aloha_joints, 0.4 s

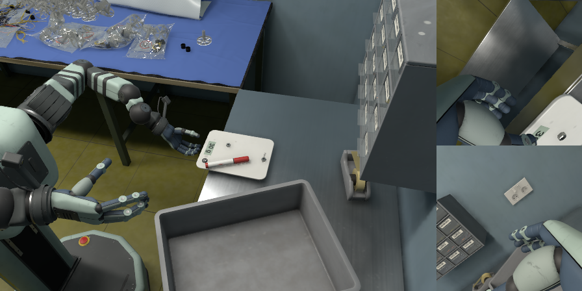R joints 146 50 77 133 49 26 67, 472 -60 383, 47 88 -7, 87 -47 -13, 81, tips 13 -10 103, 18 89 104, 3 90 105, -11 90 102. L joints 128 117 41 136 34 33 87, 428 385 12, 100 -1 -1, 1 0 100, 42, tips 13 -12 105, 18 -66 105, 3 -66 105, -11 -67 102. Torso joints 588. Camera 747 -372 863, -21 65 -73, 96 26 -5
[2.226, 2.039, 0.717, 2.369, 0.589, 0.572, 1.518, 0.52, 0.013, -0.012, 0.105, 0.018, -0.066, 0.105, 0.003, -0.066, 0.105, -0.011, -0.067, 0.102, 2.556, 0.880, 1.351, 2.329, 0.861, 0.462, 1.165, 1.00, 0.013, -0.010, 0.103, 0.018, 0.089, 0.104, 0.003, 0.090, 0.105, -0.011, 0.090, 0.102, 0.588]

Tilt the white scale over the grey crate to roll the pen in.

[2.274, 1.952, 0.638, 2.317, 0.540, 0.577, 1.541, 0.29, 0.013, -0.022, 0.104, 0.017, -0.060, 0.105, 0.003, -0.062, 0.105, -0.011, -0.063, 0.102, 2.555, 0.880, 1.351, 2.328, 0.860, 0.462, 1.164, 1.00, 0.013, -0.010, 0.103, 0.018, 0.089, 0.104, 0.003, 0.090, 0.105, -0.011, 0.090, 0.102, 0.588]
